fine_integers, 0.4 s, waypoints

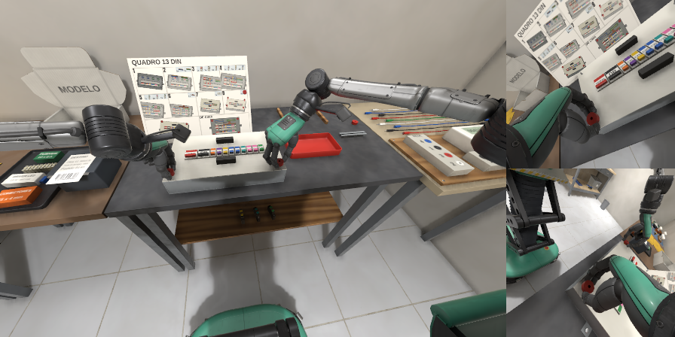R 498 -158 79, 0 -2 -100, -37 93 -1, 19, tips 15 30 124, 24 64 125, 6 64 125, -10 41 57, -22 41 52. L 496 162 78, -2 0 -100, -100 -7 2, 19, tips 16 -30 124, 23 -64 125, 6 -64 125, -10 -42 56, -22 -41 51. Base. Head -9 38. Camera 143 -14 427, 69 -12 -72, -15 -99 2
49812,-15783,7855,5877,-30789,233,1943,1495,2988,12369,2370,6415,12515,644,6446,12456,-994,4101,5675,-2153,4083,5167,49641,16231,7782,22865,-21384,-241,1926,1607,-2972,12399,2327,-6379,12482,585,-6417,12454,-1031,-4174,5643,-2151,-4065,5121,0,0,0,-1553,6650

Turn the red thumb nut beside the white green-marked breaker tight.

49923,-15743,7818,-6040,-30750,81,499,1641,4375,11965,2257,5816,12360,612,5786,12214,-1033,4237,5590,-2132,4125,5120,49695,16343,7857,13887,-28041,-207,426,1637,-4450,11969,2315,-5967,12401,586,-5925,12261,-1036,-4278,5595,-2085,-4021,5149,-1,6,4,-1539,6639
